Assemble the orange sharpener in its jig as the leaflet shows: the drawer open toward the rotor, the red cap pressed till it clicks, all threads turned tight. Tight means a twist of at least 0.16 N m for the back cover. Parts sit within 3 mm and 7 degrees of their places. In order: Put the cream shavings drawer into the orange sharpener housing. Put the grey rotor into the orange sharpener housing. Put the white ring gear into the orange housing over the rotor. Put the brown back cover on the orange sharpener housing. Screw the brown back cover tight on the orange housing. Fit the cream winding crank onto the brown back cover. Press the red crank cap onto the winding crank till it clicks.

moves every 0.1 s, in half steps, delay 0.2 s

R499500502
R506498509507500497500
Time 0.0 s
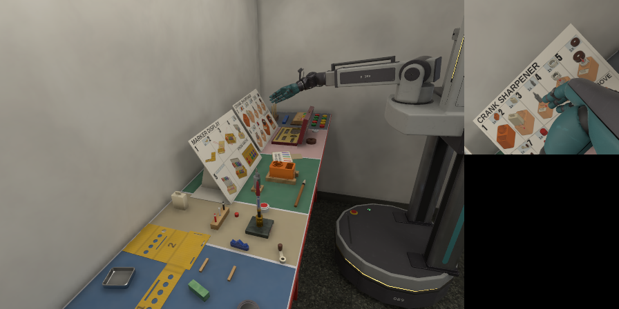C526 R562589621431524432438530573093t515490622i521603619m504605623r487605619l472601598e631568617

R516494519516498494500
R534496536534496487500
R551504550553494476500
R562508558561492469500
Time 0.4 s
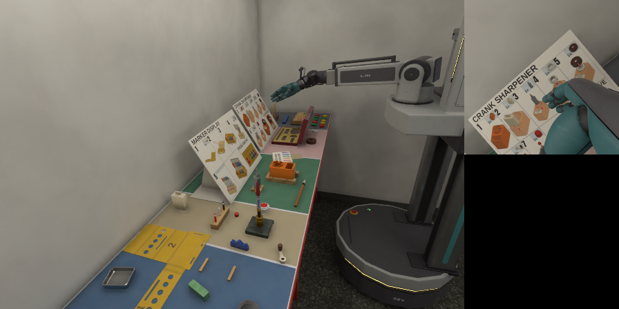C526 R566588625433536434438523575093t515490622i521603619m504605623r487605619l472602598e634565618

R564508559558490470500
R557504555548492473500
R548498546538496478500
R538494536527498482500
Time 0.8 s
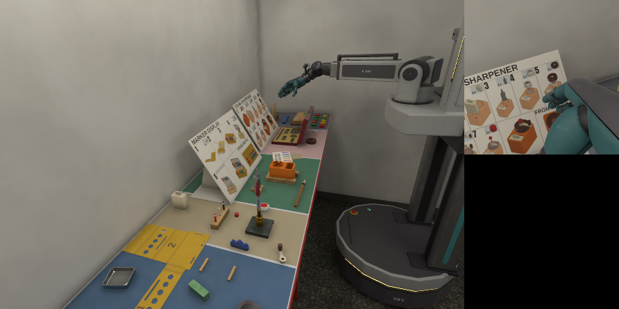C526 R580591637449571453437506577093t515490622i521603619m504605623r487605619l472602598e640556621

R526492526518498488500
R512494514511500495500
R505498506
hold
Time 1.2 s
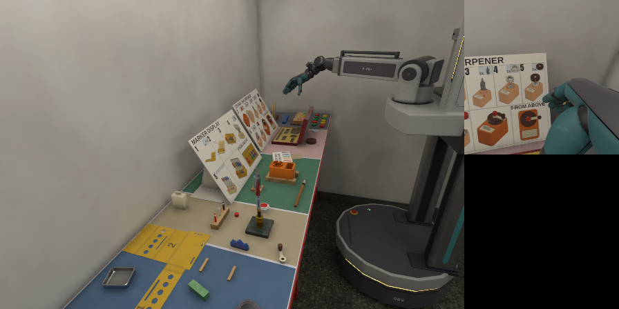C526 R586590643456582463436500577093t515490622i521603619m504605623r487605619l472602598e643551622

hold
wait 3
R494502501
hold
hold
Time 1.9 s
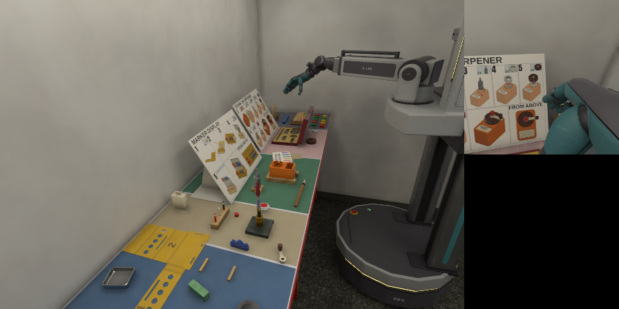C526 R586590643456582464436500577093t515490622i521603619m504605623r487605619l472602598e643552622

hold
hold
B500503500
B500509500
B501515500
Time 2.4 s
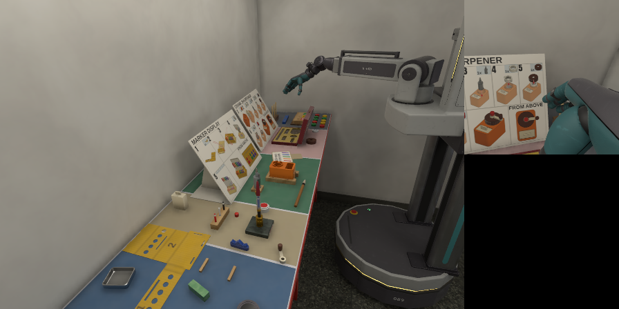C526 R586590643456582464436500577093t515490622i521603619m504605623r487605619l472602598e643552621

B501521500
B501526500
B502531500
B502537500
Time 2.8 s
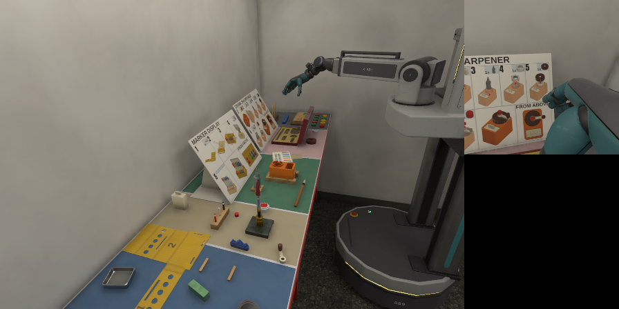C526 R583590635456582464436500577093t515490622i521603619m504605623r487605619l472602598e640552614

B502543499
B503547499
B503552500
B503557500
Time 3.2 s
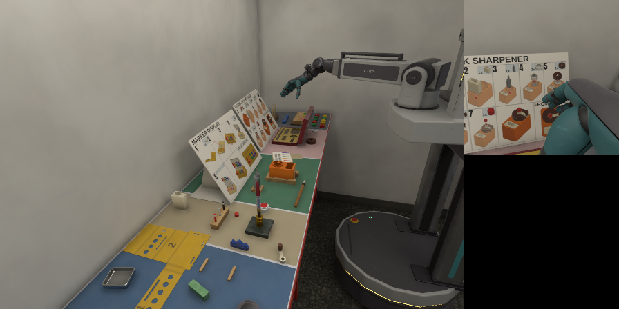C526 R577590619455582464437500577093t515490622i521603619m504605623r487605619l472602598e634552597

B503561500
B503564499
B503567499
B503569500
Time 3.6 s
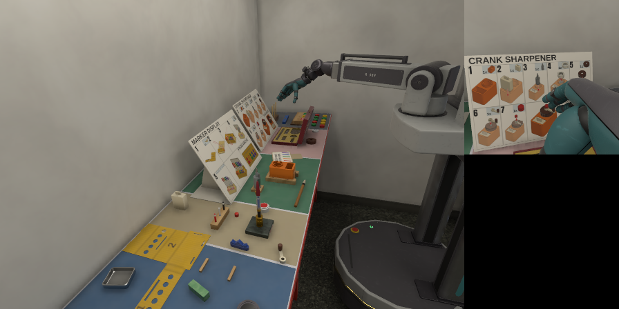C526 R568590596455582464437500577093t515490622i521603619m504605623r487605619l472602598e624552574

B504571500
B504574499
B504574499
B504576500
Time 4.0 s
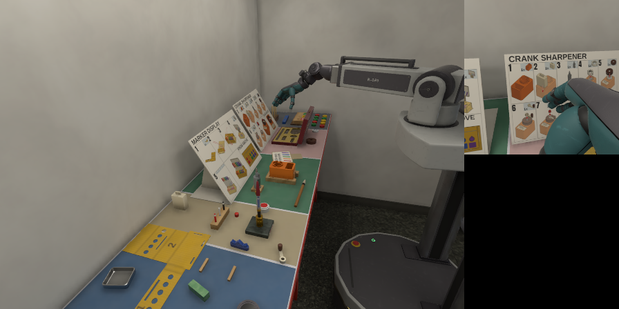C526 R557590568455582464437500577093t515490622i521603619m504605623r487605619l472602598e614552546

B504574500
B504576499
B503573499
B503573500
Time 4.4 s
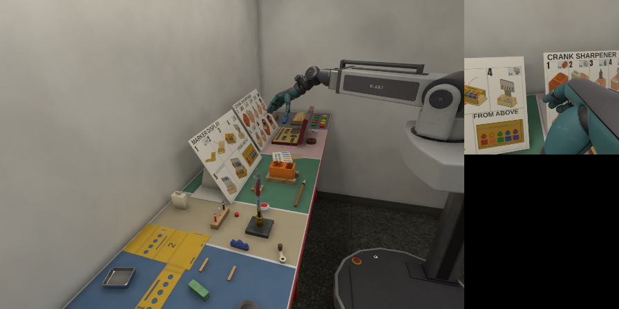C526 R545590538455582464437500577093t515490622i521603619m504605623r487605619l472602598e602552517

B504571500
B504568499
B503565499
B503563500
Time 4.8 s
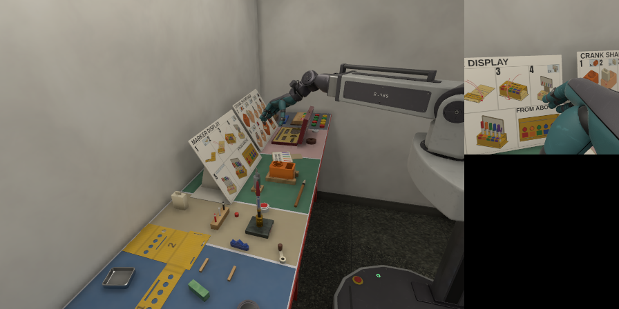C526 R534590510455582464437500578093t515490622i521603619m504605623r487605619l472602598e591552489

B503559500
B503555500
B503551499
B502547499
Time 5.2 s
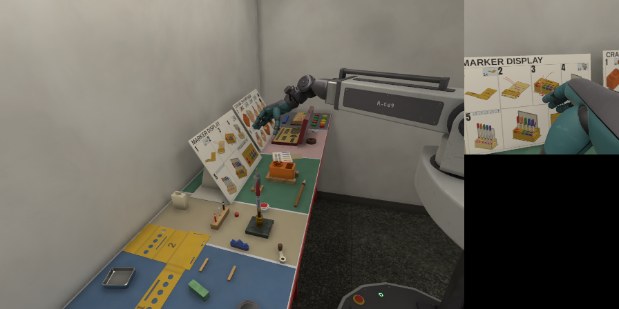C526 R525590487455582464437500578093t515490622i521603619m504605623r487605619l472602598e582552465

B502542500
B502536500
B502531500
B501526500
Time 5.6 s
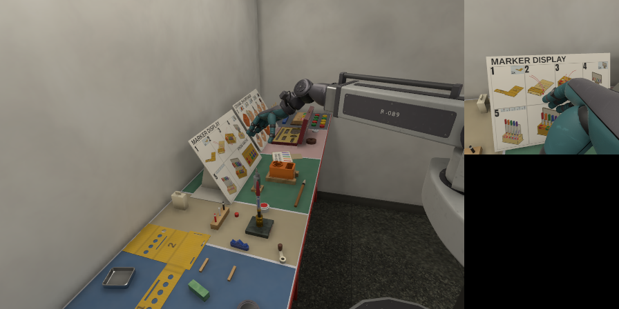C526 R519590470455582464437499578093t515490622i521603619m504605623r487605619l472602598e575552448

B501520500
B501514500
B500507500
hold
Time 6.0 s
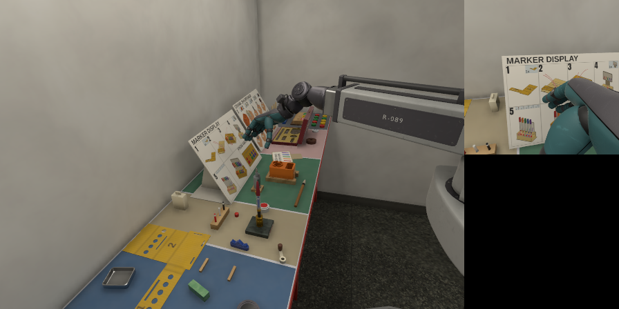C526 R515590462455582464437499578093t515490622i521603619m504605623r487605619l472602598e572552440

hold
hold
hold
hold
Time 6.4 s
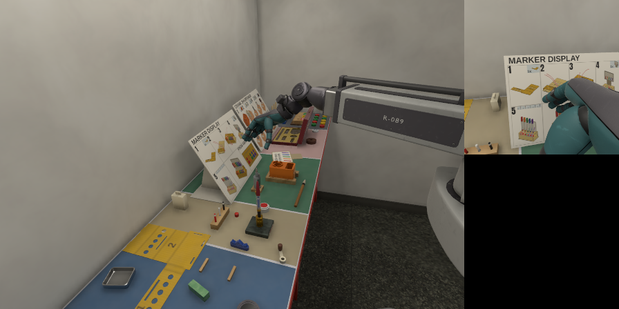C526 R515590462455582464437500578093t515490622i521603619m504605623r487605619l472602598e572552440

Ri499500500m500496501r500499500
Ri497500500m500479500r500485503l500495503
Ri496500500m501449487r500456498l502473507
Ri496500500m502443471r503435474l506447497
Rm502459470r504446459l509442475
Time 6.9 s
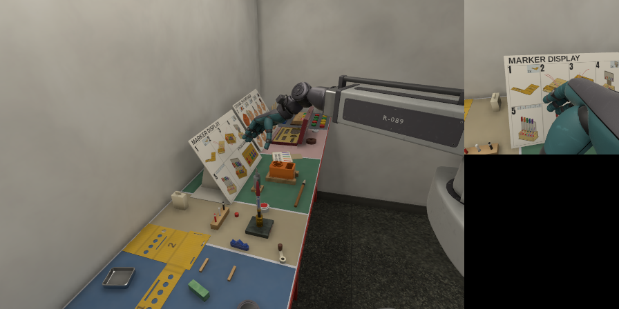C526 R515590462455582464437500578087t515490622i518603619m504580622r487586622l472593603e572552440

Ri498500500r503473467l507462470
Rm501494492r501495484l505484475
Rm500496493r500498496l502495489
R497500500t500501500i500499500r501498494l502498494
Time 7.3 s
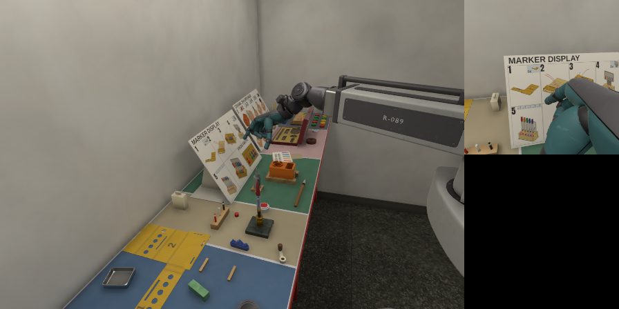C526 R515590462455582464437500578066t515490622i516603619m506539593r491533584l480535577e572552440

R486500492500504500500t500505500i500496501
R471500482501508498500t500508500i500493502r500499496
R450504467501518498500t500510500i500491503
R428508457502526497500t500511500
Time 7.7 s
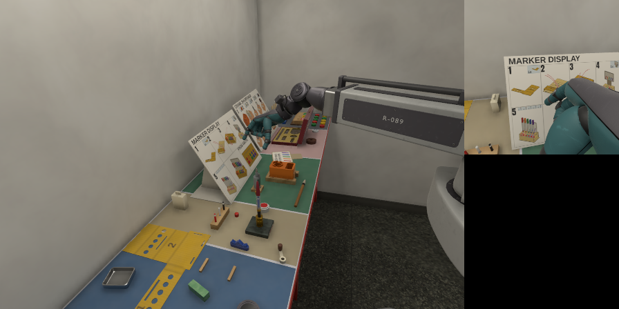C526 R513590460455582466439500579058t515495622i515599620m506536587r492532579l482532571e570551437

R413514449502534497500t500511500i500494501
R406518446502538497500t500511500i500494501
R402526448502542494500t500509500i500492501
R403532454502544494500t500507500i500492501
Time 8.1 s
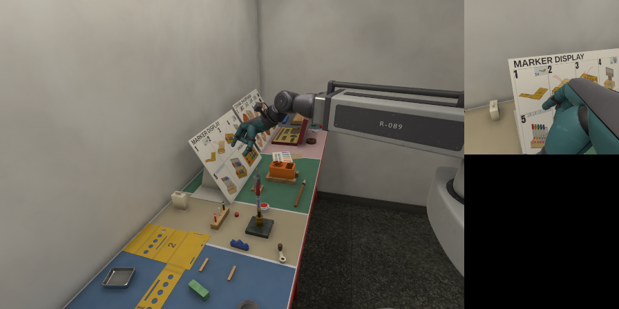C526 R496593451450584478459500591040t515508622i515590622m506536587r491531579l482532570e554553422

R404540462502546497500t500505500i500491501
R407548469501546496500t500504500i500490500
R408558477501546496500t500504500i500489500
R413566488502546494500t500505500i499490500
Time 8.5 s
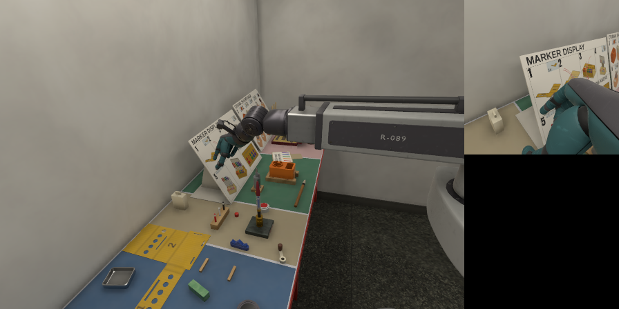C526 R475601443449586495491500600027t515516622i516579623m506536587r491531579l482532570e529559408

R418572499499544494500t500506500i499496500
R423576509499540494500t500506500i500496500
R435576520499536494500t500507500i500496500
R446570525498530496500t500504500
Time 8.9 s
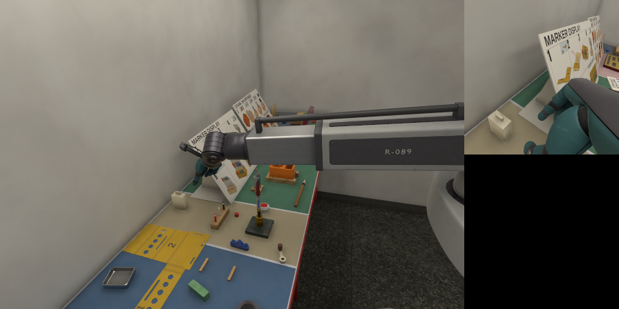C526 R458616443454588511522500598016t515522622i515571623m506536587r491531579l482532570e502570402

R461560529498522499500t500500499i500497500
R472546527498512499500t500505498i501494499m500500498r500500498l501500499
R482532522t500502500i500501500m500500499r500500499l501500500
R489520516500502500500i500502500l500500501
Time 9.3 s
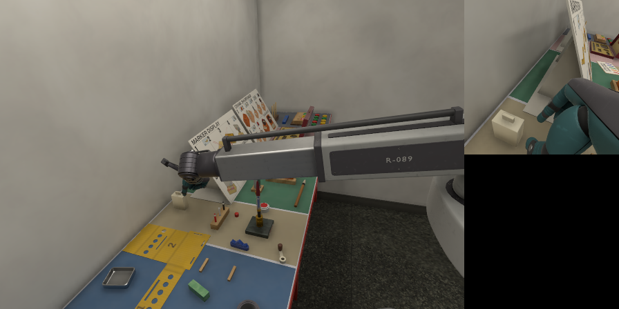C526 R449629449458589517538500592010t515526621i515565623m506536587r491531578l482532570e486581406

R496510509m500500501l500500501
hold
R499500502
hold
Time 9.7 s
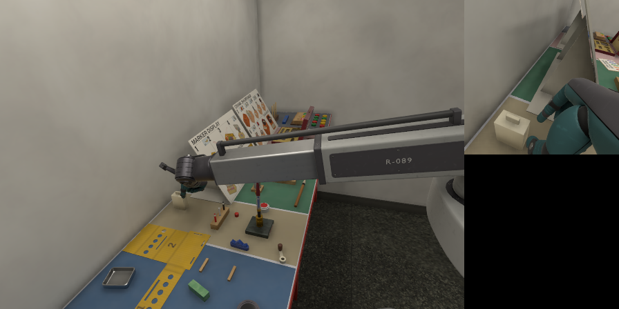C526 R448632451458589518539500592009t515528622i515567623m506536587r491531578l481532570e484584407

Rt500502500i500502500
R495496504t500505500i500499500
R488494506
R478492514
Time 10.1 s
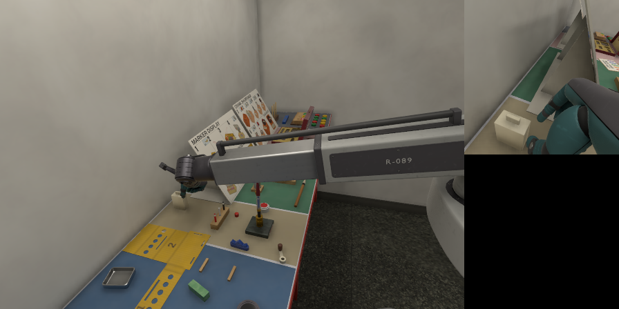C526 R447632451458589518539500592007t515530622i515567623m506536587r491531578l482532570e484584408

R470492518i500498500
R467498519
R470504515i500498500
R478510511t500503499
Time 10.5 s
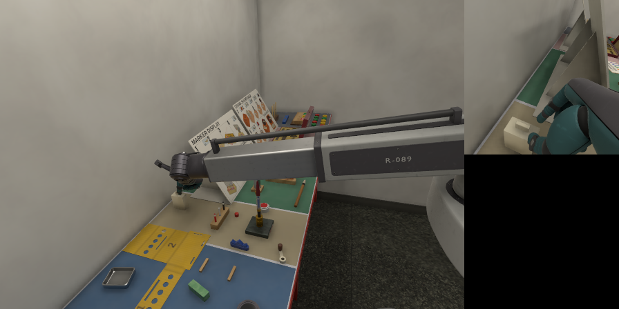C526 R442631454458589518539500592004t515532622i515565623m506536587r491531578l482532570e478583411

R487514508t501510497i501492499m500499497r500499497l501500498
R492514504t500501500i500499500m500500499r500500499l501500501
R495510504t500497501m500500501r500500501
Rr500500501
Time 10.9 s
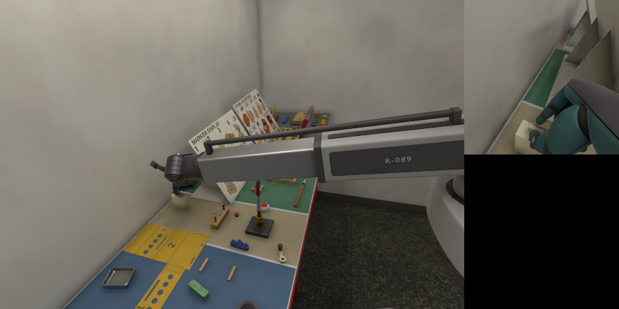C526 R438633456458589518539500592000t516538621i516560622m506536585r491531577l482532569e475585412

Ri500501500
R500500500
hold
hold
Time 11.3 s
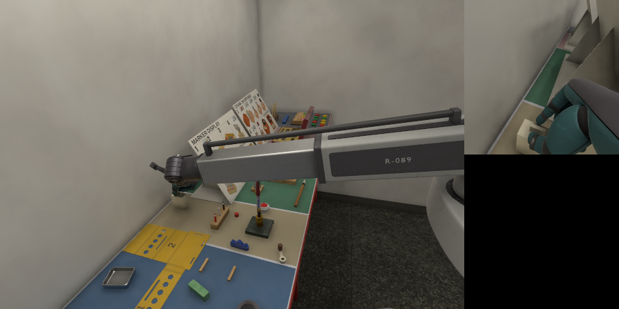C526 R438634456458589518539500592001t515533622i516563622m506536587r491531579l482532571e474586412

hold
hold
R502500501
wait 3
Rt500504500i500503501
Rt500506500i500501500
hold
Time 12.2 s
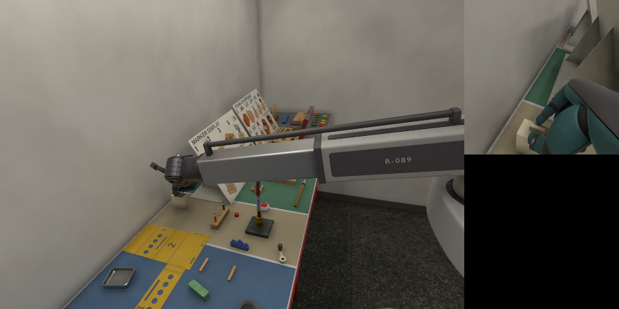C526 R438634456458589518539500592001t515534622i516563622m506536587r491531579l482532571e474586412

Rt500505500i500499500
Rt500504500i500501500
Rt500505500
Rt499505499i500499500m500500499
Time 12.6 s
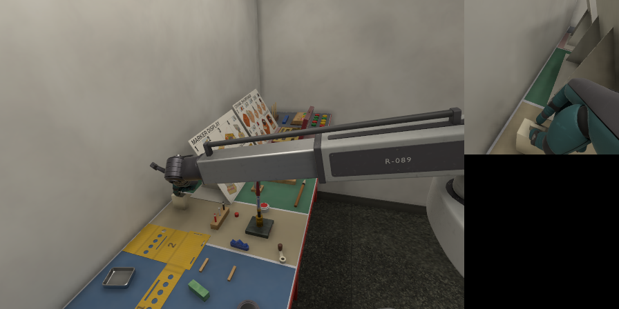C526 R438634456458589518539500592000t516539623i516564622m506536588r491531579l482532571e474586412

Ri499501500
Rt499504499i499500500
Ri500499500
Ri500499500
Ri500498500
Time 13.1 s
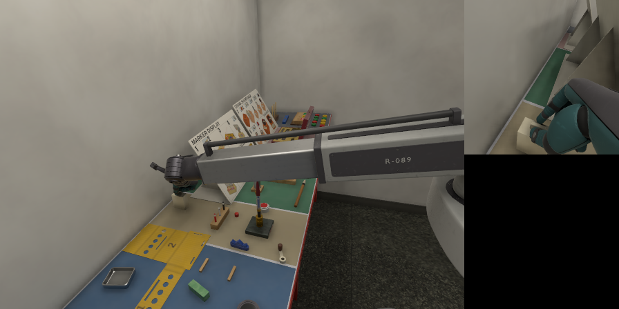C526 R438634456458589518539500592000t516541623i515564622m506537587r491531579l482532571e474586412

Ri500496499
Ri501495499
hold
Rt499502499i499507501
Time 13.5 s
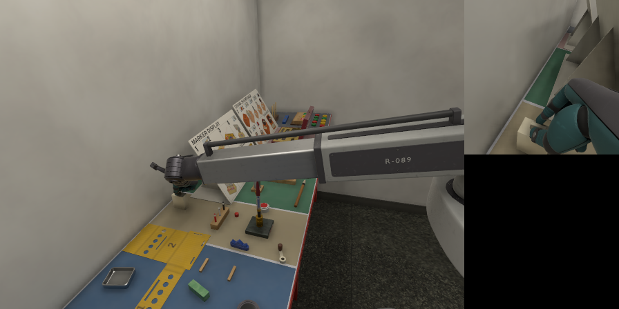C526 R438634456458589518539500592000t516541623i516560622m506537587r491531579l482532571e474586412

Rt500508496i499502500m500499498r500500498l500500499
Rt501514494i501494499m500498496r500499496l501500497
Rt501517492i502486497m500498496l502499496
Ri502488497m500498496r500499496l502500496
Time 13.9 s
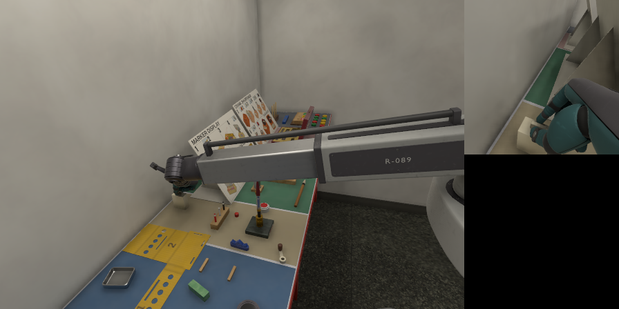C526 R438634456458589518539500592000t516544621i516562622m506537586r491531577l482532569e474586412

Rt501517493i502487496m501498496r500499496l502500496
Rt501518493i502487496m501498496r500499496l501499496
Rm501498496r500499496l501499496
Rm500498496r500499496l501499496
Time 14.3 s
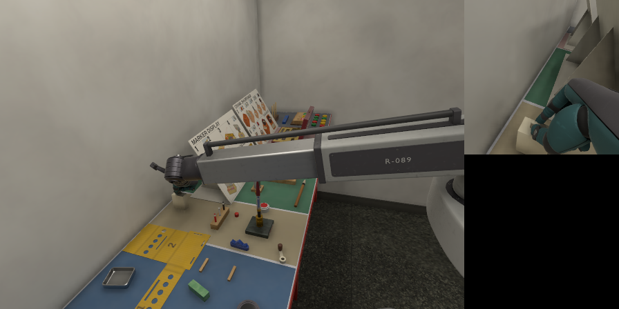C526 R438634456458589518539500592000t517545621i516561622m506537585r492530573l483531564e474586412

Rr500499496l501500497
R502490501m500498496r500499496l500500497
R502474497i502486496m500498496r500499496
R512450489500496500500r500500496
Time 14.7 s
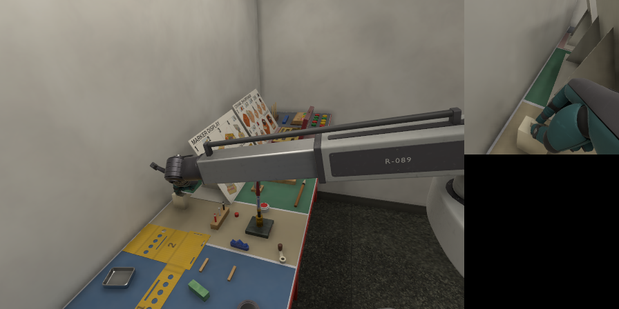C526 R438633456458589518539500592000t517546622i516561622m506537583r492528569l484530559e475585412

R528426481501486498500
R552414475501476498500t500516493m501499496r500500497l500501499
R574414474500468500500
R593422479500464500500
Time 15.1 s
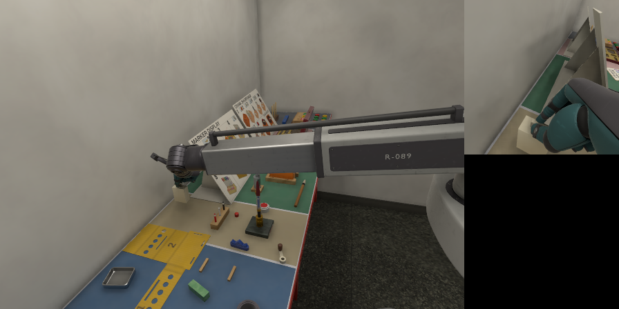C526 R444619452457589514530499595000t517546622i516562622m506537582r492528566l483530557e484573409

R603432489500462500500
R610440499500460500500m500499496r500501498
R614450509500460500500
R616458520500458500500
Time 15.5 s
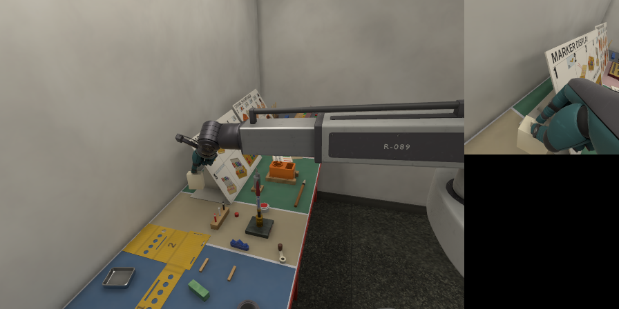C526 R465604448455589502503499600000t517546622i516562622m506538582r492528564l483531556e513560409

R616466530500458500500
R615472539500456500500i503484496m500499496l501500501
R613480545500456500500
R610486552503456500500
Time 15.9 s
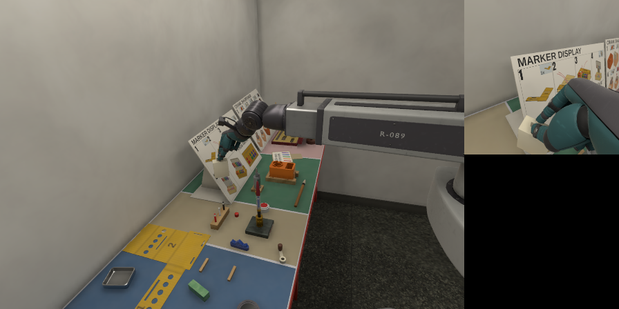C526 R490596452456589488472499596000t517547622i516562622m506537580r492529564l483531556e543554419

R608490558503456500500t500516492i501486496m501499497
R608496566500454500500
R603502569500454500500
R600510573500456500500t501517492m500499497
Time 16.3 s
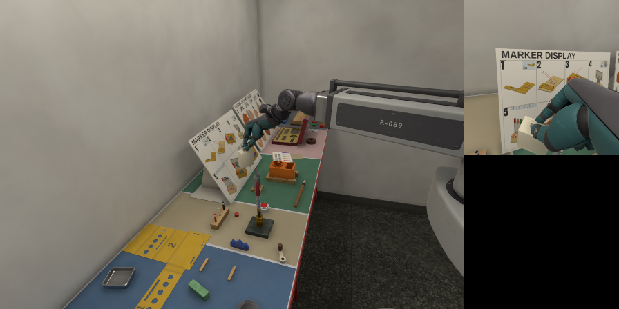C526 R514594463461589476443498582000t516546622i516561622m506537577r492529564l483531556e567552435

R597516575501458498500
R594524578500458497500
R589532579498460499500
R581540576498464499500
